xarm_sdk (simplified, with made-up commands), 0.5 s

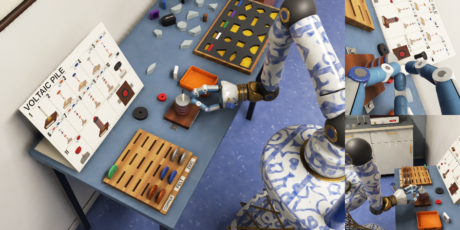R 515 102 102, 67 73 -11, 66 -52 55, 7, tips 0 -12 145, 12 7 146, -9 1 143. Base. Camera -32 725 1171, 42 -40 -82, -69 -72 0
arm.set_servo_cartesian([515.0, 101.7, 102.5, 101.2, -56.2, 128.0])
arm.set_gripper_position(44)
arm.move_thumb(0.0, -12.2, 144.7)
arm.move_index(11.6, 6.6, 146.3)
arm.move_middle(-9.5, 1.3, 143.2)
base.move(0.0, 0.0, 0.0)

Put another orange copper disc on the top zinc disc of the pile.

arm.set_servo_cartesian([508.3, 191.2, 112.6, 143.7, -52.7, 88.9])
arm.set_gripper_position(83)
arm.move_thumb(0.0, -15.2, 146.4)
arm.move_index(12.6, 7.6, 146.3)
arm.move_middle(-12.8, 7.7, 146.5)
